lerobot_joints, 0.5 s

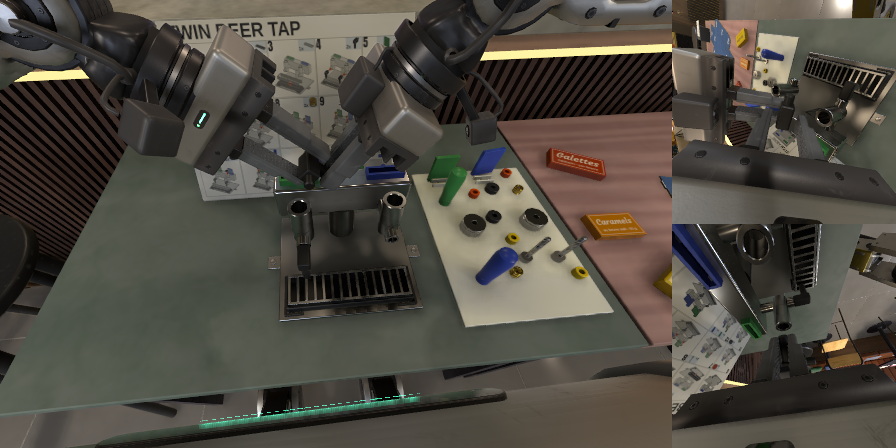R joints 109 46 -98 126 -68 53 -14, 337 -26 208, 0 57 -82, -100 0 0, 12. L joints 83 46 -72 126 -77 58 78, 338 2 226, 0 -73 -68, 0 68 -73, 33. Torso joints 332. Base. Head -6 55. Camera 112 -8 428, 57 -6 -82, -10 -99 0
{"right_j1.pos": 109.4, "right_j2.pos": 46.0, "right_j3.pos": -98.4, "right_j4.pos": 125.8, "right_j5.pos": -67.8, "right_j6.pos": 52.8, "right_j7.pos": -14.3, "right_grip.pos": 11, "left_j1.pos": 83.2, "left_j2.pos": 46.5, "left_j3.pos": -71.6, "left_j4.pos": 126.2, "left_j5.pos": -76.6, "left_j6.pos": 57.6, "left_j7.pos": 78.0, "left_grip.pos": 30, "t1.pos": 332.1, "forward.pos": 0.0, "left.pos": 0.0, "turn_left.pos": 0.0, "pan.pos": -6.0, "tilt.pos": 55.1}

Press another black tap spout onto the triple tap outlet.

{"right_j1.pos": 109.3, "right_j2.pos": 46.0, "right_j3.pos": -98.4, "right_j4.pos": 125.7, "right_j5.pos": -67.8, "right_j6.pos": 52.8, "right_j7.pos": -14.3, "right_grip.pos": 28, "left_j1.pos": 83.2, "left_j2.pos": 46.5, "left_j3.pos": -71.6, "left_j4.pos": 126.2, "left_j5.pos": -76.5, "left_j6.pos": 57.6, "left_j7.pos": 77.9, "left_grip.pos": 14, "t1.pos": 332.1, "forward.pos": -0.1, "left.pos": 0.0, "turn_left.pos": 0.0, "pan.pos": -6.2, "tilt.pos": 55.0}
